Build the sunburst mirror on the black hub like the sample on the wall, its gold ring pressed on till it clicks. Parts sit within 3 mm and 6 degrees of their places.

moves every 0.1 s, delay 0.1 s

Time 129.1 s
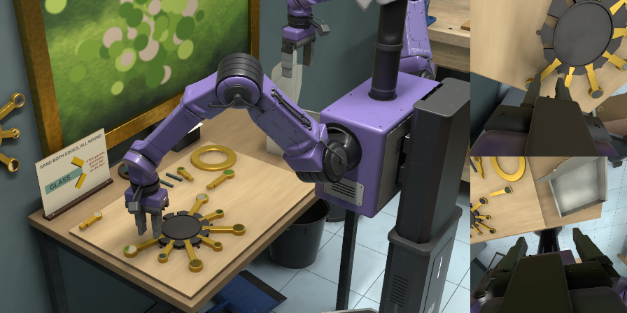C531 R543679661500600500563500578094e621630693 L438747567501600500592499461032e495638545

L426500541501509500500e459549531
L427501540501508501500e462555534
L435503536501508501500
L446505530500506501500
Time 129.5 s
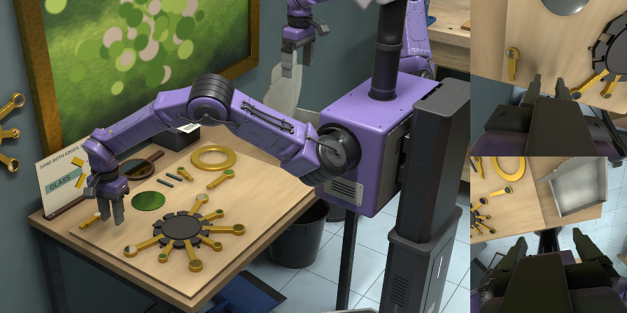C531 R543679661500600500563500578094e621630693 L413747582501600500587499451032e481656557

L466506519500504501500
L482507510
hold
L498502501
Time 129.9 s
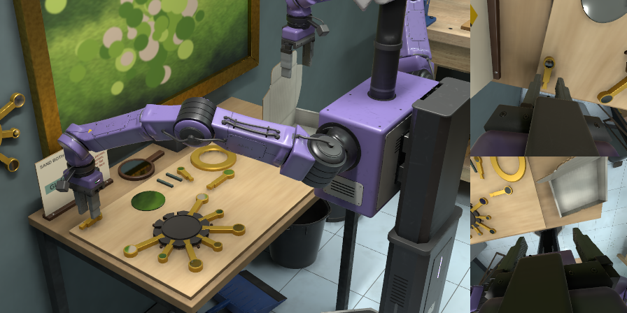C531 R543680661500600500563500578094e621630693 L401749588501600500585499447032e477669563

hold
hold
L500505500
L501511500
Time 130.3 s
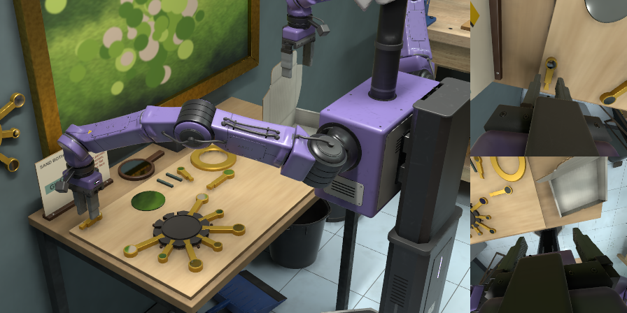C531 R543679661500600500563500578094e621630693 L401749588501600500585499447032e477669564

L501517500
L501520500
L500515500
hold
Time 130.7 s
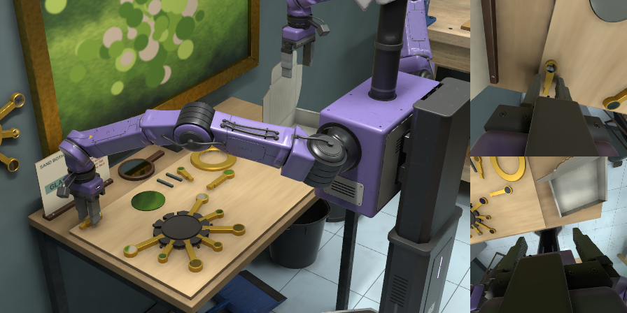C531 R543679661500600500563500578094e621630693 L401755588501600500585499447032e476672564

hold
hold
L500499500500500500468
hold
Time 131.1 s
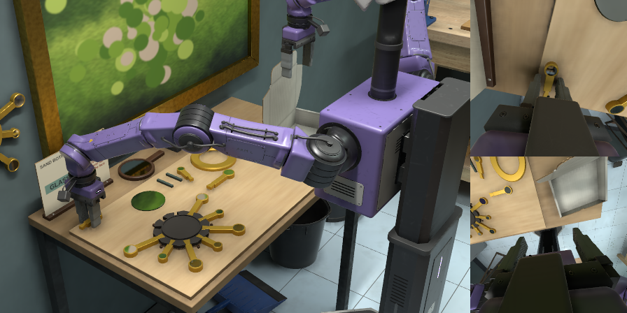C531 R543679661500600500563500578094e621630693 L401756588501600500585499447030e476672564

hold
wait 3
L500495500
L500489500
L501480501
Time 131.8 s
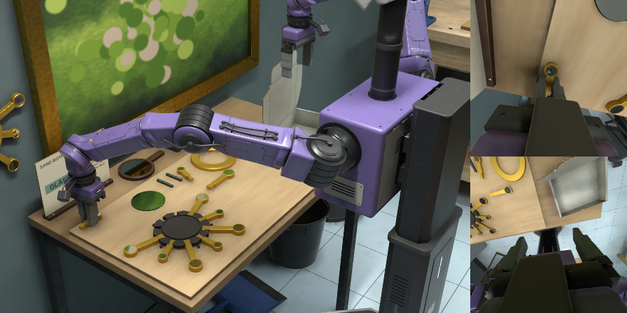C531 R543679661500600500563500578094e621630693 L401755588501600500585499447015e476671564

L504475501500498500500
L516479504500493500500
L531487507500486500500
L552495513500478500500
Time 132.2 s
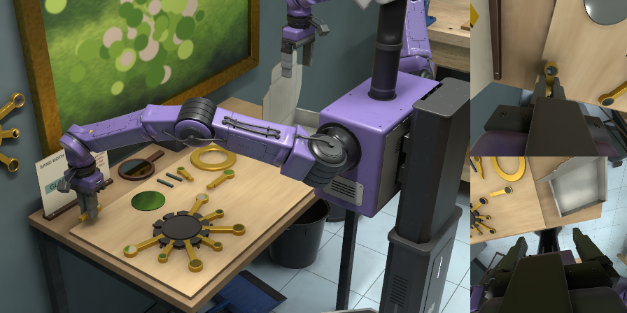C531 R543679661500600500563500578094e621630693 L404748589500600500587500451015e479662562

L568497516500470500500
L579499518500466499500
L583499518500464499500
L582501518500464499500
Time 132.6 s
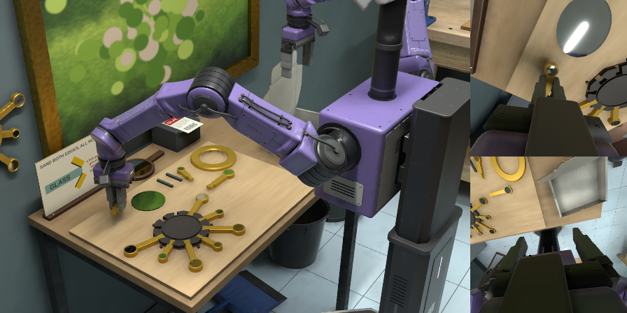C531 R543679661500600500563500578094e621630693 L427747595499600500599501485015e491642564

L576503516500466499500
L560508513500473499500
L542511509500481499500
L522512505500490499500
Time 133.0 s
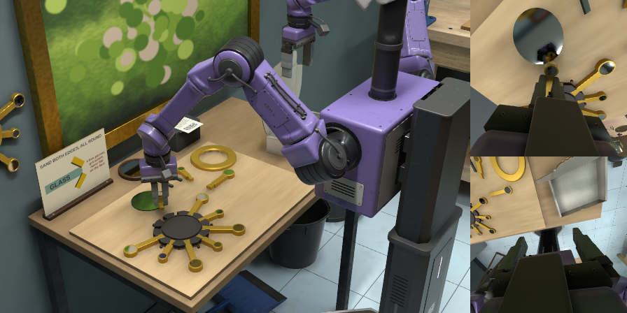C531 R544679661500600500563500578094e621630693 L452749599499600500597501523015e503632572

L509510503
L502506501
hold
hold
